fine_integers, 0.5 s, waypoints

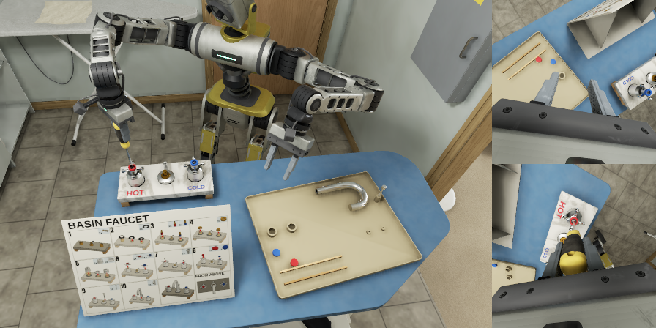R 541 -150 286, 1 0 -100, -40 -92 0, 31. L 498 319 297, 46 -11 -88, -24 -97 0, 50. Base. Camera 1108 426 1040, -61 -20 -76, -36 93 5
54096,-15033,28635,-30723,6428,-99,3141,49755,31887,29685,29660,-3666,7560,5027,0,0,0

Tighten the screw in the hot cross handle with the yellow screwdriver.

54315,-14875,28228,-23776,20560,-126,2155,49814,31867,29655,29653,-3664,7553,5027,0,-5,-4
